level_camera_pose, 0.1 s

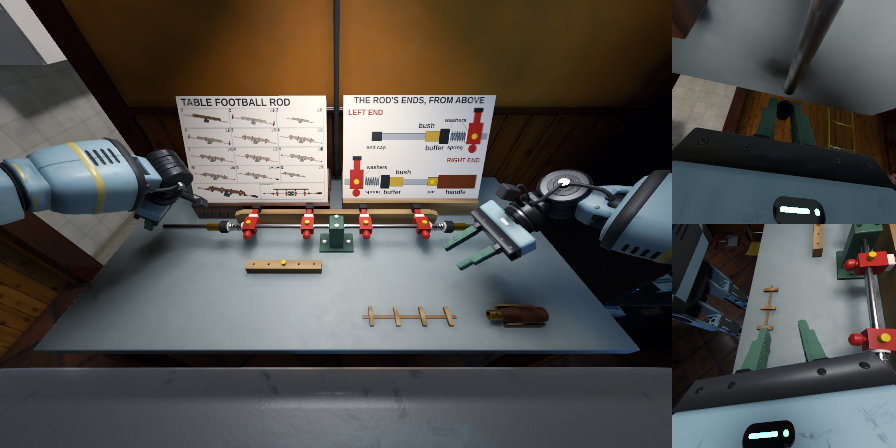R 258 392 284, -74 65 -18, -25 -2 97, 40. L -497 436 424, -63 77 1, 0 1 -100, 19. Base. Head 0 46. Camera 1430, 0 72 69, 100 0 0
R564598321426565482475498597040 L376609356437577501500501400019 B500500500 E500500

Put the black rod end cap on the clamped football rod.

L377611356437577501500501400000
